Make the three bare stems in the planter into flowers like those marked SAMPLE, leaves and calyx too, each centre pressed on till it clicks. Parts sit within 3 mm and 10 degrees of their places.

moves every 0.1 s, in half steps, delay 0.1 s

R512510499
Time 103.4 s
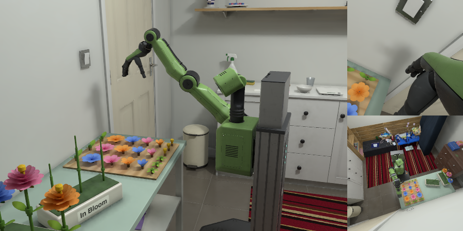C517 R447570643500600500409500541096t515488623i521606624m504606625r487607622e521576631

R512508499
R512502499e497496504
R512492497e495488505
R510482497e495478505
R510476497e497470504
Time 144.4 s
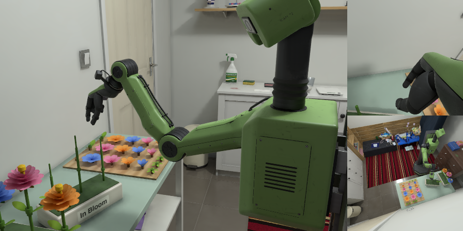C517 R433583511469593481443498582014t515527624i515567626m507543574r490540566e510594479

B498500417
B498499414
B500499413
B501499411
B501499411
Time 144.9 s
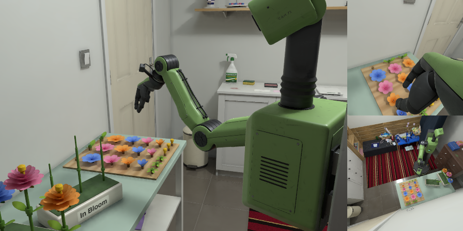C517 R473584546466593491470498595014t515527624i515567626m507543574r490540566e539594494

B500499411
B500499411
R500504502 B500499412
B500500416
B499500418
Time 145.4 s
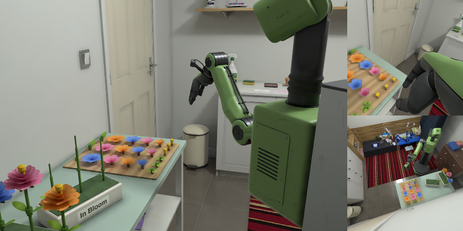C517 R521583568464593501498498600014t515527624i515567626m507543574r490540566e566594499

B499500420
R522498499 B500500423
B500500428
B500500434
B500500440
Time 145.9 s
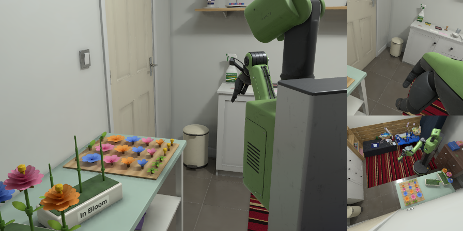C517 R570584576468594512529498596014t515527624i515567626m507543574r490540566e600595495

B500499446
R548500498 B500499453
B500499461
B500499468
B499499476
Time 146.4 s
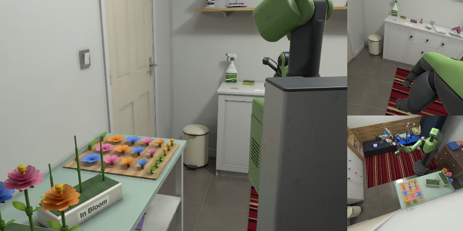C517 R603583572469594518545498589014t515527624i515567626m507543574r490540566e616595490

R532504498 B499499483
R528504499 B500499491
B502499497
B507499501
B514499502
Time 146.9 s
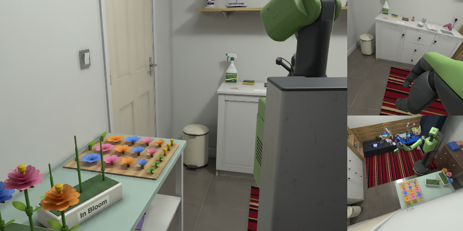C517 R612583570470593519548498588014t515527624i515567626m507543574r490540566e619594488

B522499503
B529500505
B536500508
B542500508
R495504505 B549500507
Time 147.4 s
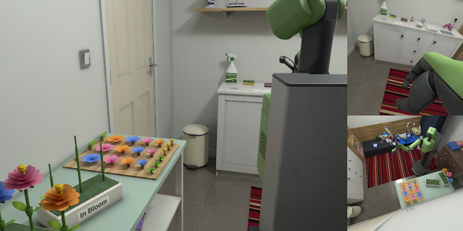C517 R618583584469593519549498587014t515527624i515567626m507543574r490540566e621593505

B554501507
B560501507
B563501506
B568501504
B571501504
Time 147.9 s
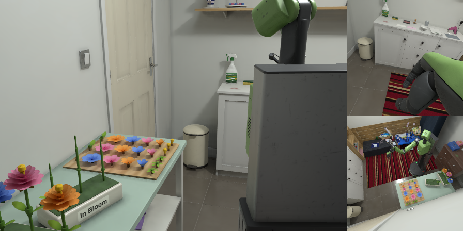C517 R615583614470593519548498588014t515527624i515567626m507543574r490540566e621594536

B574501503
B576502502
B576502502
R512502497500498500500 B577501500
B577501498
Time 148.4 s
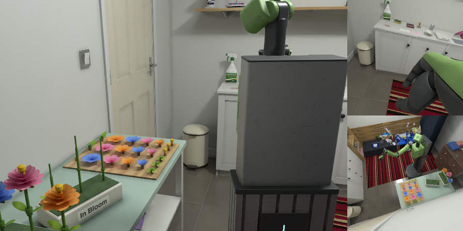C517 R614583649469593518547498588014t515527624i515567626m507543574r490540566e620594567

B576501499
B573501500
R563506500 B571501497
B568501498
B565501498
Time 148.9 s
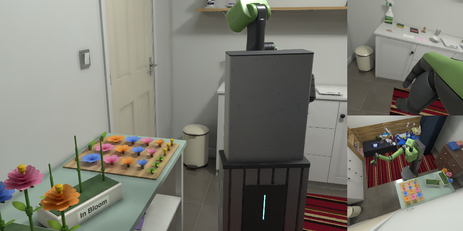C517 R611584691470594518547498588014t515527624i515567626m507543574r490540566e621593612

B560500498
B554500498
B549500499
B543501500
B536500499
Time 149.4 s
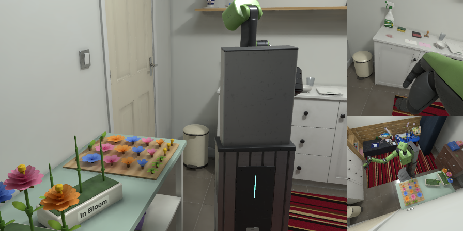C517 R611583719471594518547498588014t515527624i515567626m507543574r490540566e621593640

B529500499
B522500499
B515500501
B507500501
B502500503
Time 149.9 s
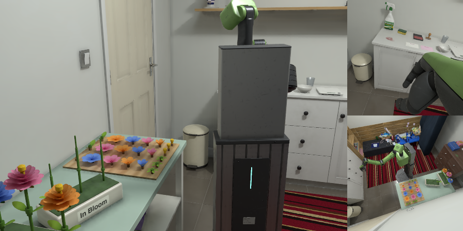C517 R611583732471594518548498588014t515527624i515567626m507543574r490540566e621593650

B500500509
B500500516
B500500525
B500500531
R544502499 B500500538
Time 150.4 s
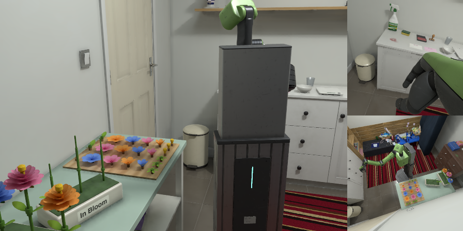C517 R603583733470594517543498590014t515527624i515567626m507543574r490540566e615593652

B500500544
B500500551
B500500556
B500500562
R545502506 B500501567
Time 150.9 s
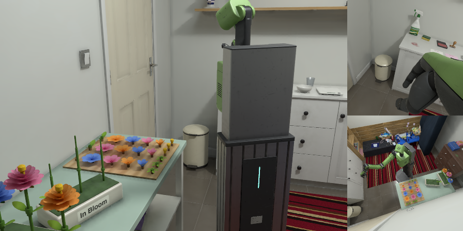C517 R575583735467594512529498596014t515527624i515567626m507543574r490540566e601593657

B500501572
B500501576
B500501580
R506488481 B500501583
B499501586
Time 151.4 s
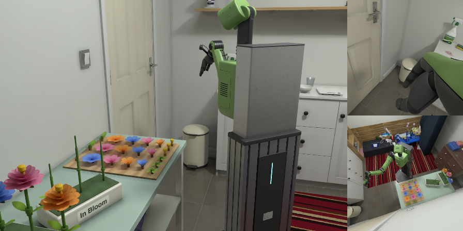C517 R534585734464593502503499600014t515527624i515567626m507543574r490540566e574594660

B499501588
B500501589
B500501590
B500501590
B499501589
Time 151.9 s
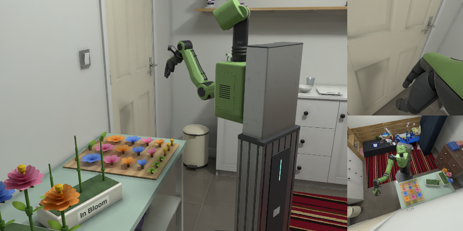C517 R481584711465593491472498596014t515527624i515567626m507543574r490540566e541594655

B499501588
B499501586
B500502585
B500502582
B500502577
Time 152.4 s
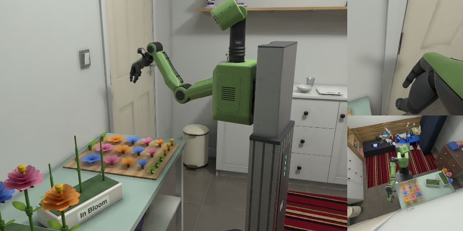C517 R437583674470593481444498582014t515527624i515567626m507543574r490540566e512594639

B499502573
B499502569
B499502563
R504500500 B498502558
B496501555
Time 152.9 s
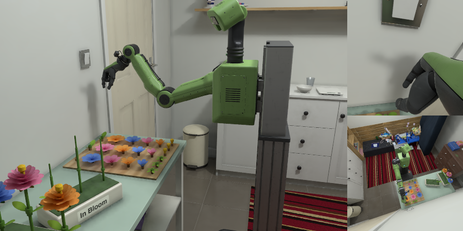C517 R409583632476593474424498565014t515527624i515567626m507543574r490540566e489594618

B497501553
B499501545
B500501535
R502502504 B500501525
B501501517
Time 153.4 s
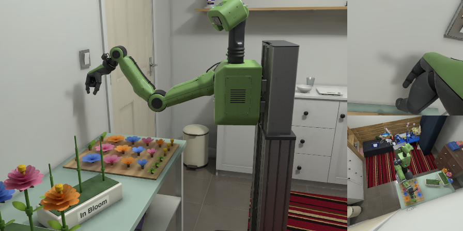C517 R399583605480593470415498552014t515527624i515567626m507543574r490540566e482594605

R508498503 B501501509
hold
R502502502
hold
hold
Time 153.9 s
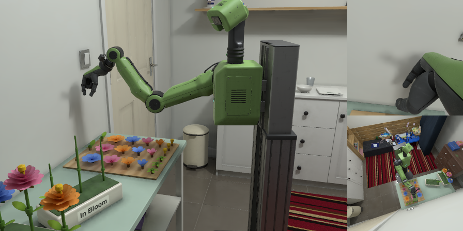C517 R398583602481593470413498550014t515527624i515567626m507543574r490540566e481594603

hold
R502510502i500499500 B500500500
R501522506
R497538510500502500500
R493550511498504500500
